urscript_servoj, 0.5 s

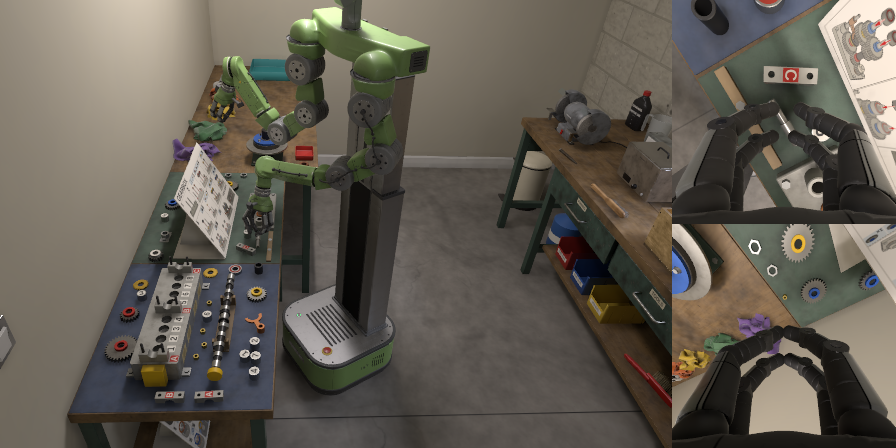R joints 62 -10 47 102 109 160 19, 281 -570 1115, 17 -33 -93, 88 47 0, 0, tips 18 -7 146, 18 6 146, -18 6 146, -18 -7 146. L joints -56 -22 63 44 131 101 -33, 359 -77 860, 27 15 -95, 50 -86 0, 15, tips 19 18 145, 18 -13 144, -18 -13 144, -18 13 144. Torso joints 833. Base. Camera 991 1359 2023, -46 -67 -58, -84 54 5
servoj([1.0746, -0.1767, 0.8231, 1.7851, 1.8981, 2.7999, 0.3394]) # right
rq_move(255) # right
set_thumb([0.018, -0.007, 0.146]) # right
set_index([0.018, 0.006, 0.146]) # right
set_middle([-0.018, 0.006, 0.146]) # right
set_ring([-0.018, -0.007, 0.146]) # right
servoj([-0.9769, -0.3800, 1.0933, 0.7766, 2.2783, 1.7695, -0.5835]) # left
rq_move(225) # left
set_thumb([0.019, 0.018, 0.145]) # left
set_index([0.018, -0.013, 0.144]) # left
set_middle([-0.018, -0.013, 0.144]) # left
set_ring([-0.018, 0.013, 0.144]) # left
set_torso([0.833])
set_base([0.000, 0.000, 0.0000])

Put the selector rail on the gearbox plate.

servoj([1.0751, -0.1759, 0.8182, 1.7883, 1.9009, 2.7970, 0.3418]) # right
set_thumb([0.018, -0.005, 0.145]) # right
set_index([0.018, 0.002, 0.144]) # right
set_middle([-0.018, 0.003, 0.144]) # right
set_ring([-0.018, -0.003, 0.144]) # right
servoj([-0.8389, -0.3072, 1.0509, 0.7554, 2.4597, 1.8353, -0.3980]) # left
rq_move(202) # left
set_thumb([0.019, 0.021, 0.146]) # left
set_index([0.018, -0.020, 0.146]) # left
set_middle([-0.018, -0.020, 0.146]) # left
set_ring([-0.018, 0.021, 0.147]) # left
set_torso([0.834])
set_base([0.000, 0.000, 0.0001])
